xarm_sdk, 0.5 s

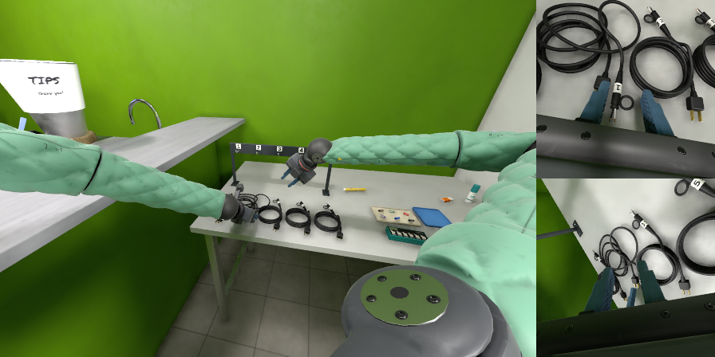R 569 -629 170, 63 1 -77, -76 -15 -63, 33. L 634 -476 41, 25 -69 -67, -95 -30 -5, 43. Camera 124 -74 541, 63 -63 -45, -70 -71 0
right.set_servo_cartesian([568.7, -629.5, 170.3, -141.0, -4.9, -83.0])
right.set_gripper_position(253)
left.set_servo_cartesian([634.0, -475.7, 40.6, -175.5, -47.5, -76.0])
left.set_gripper_position(332)

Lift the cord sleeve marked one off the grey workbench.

right.set_servo_cartesian([568.8, -629.7, 170.0, -141.0, -4.9, -83.0])
left.set_servo_cartesian([631.7, -475.1, 21.3, -174.1, -46.9, -75.8])
